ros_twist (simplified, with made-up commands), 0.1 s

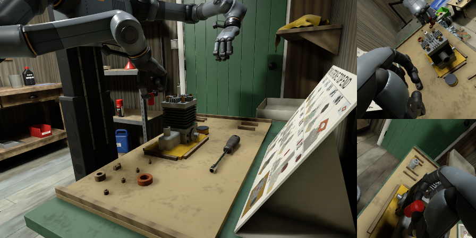R 405 -118 183, 0 0 -100, -5 100 0, 6, tips 16 30 107, 25 60 109, 6 45 63, -13 42 57. L 519 195 284, 0 0 -100, -4 100 0, 4, tips 17 -32 108, 25 -61 109, 6 -44 75, -13 -40 67. Base. Camera 848 -650 301, -53 81 -26, 84 54 -5

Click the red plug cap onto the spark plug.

right_twist: {linear: {x: 0.083, y: 0.167, z: 0.164}, angular: {x: 0.00, y: 0.00, z: 0.00}}
right_gripper: {position: 0.000}
right_thumb: {thumb_x: 0.000, thumb_y: 0.000, thumb_z: 0.000}
right_index: {index_x: 0.000, index_y: 0.000, index_z: 0.000}
right_middle: {middle_x: 0.000, middle_y: 0.000, middle_z: 0.000}
right_ring: {ring_x: 0.000, ring_y: 0.000, ring_z: 0.000}
left_twist: {linear: {x: 0.000, y: 0.000, z: 0.000}, angular: {x: 0.00, y: 0.00, z: 0.00}}
left_gripper: {position: 0.004}
left_thumb: {thumb_x: 0.000, thumb_y: 0.000, thumb_z: 0.000}
left_index: {index_x: 0.000, index_y: 0.000, index_z: 0.000}
left_middle: {middle_x: 0.000, middle_y: 0.000, middle_z: 0.000}
left_ring: {ring_x: 0.000, ring_y: 0.000, ring_z: 0.000}
cmd_vel: {linear: {x: 0.000, y: 0.000}, angular: {z: 0.00}}
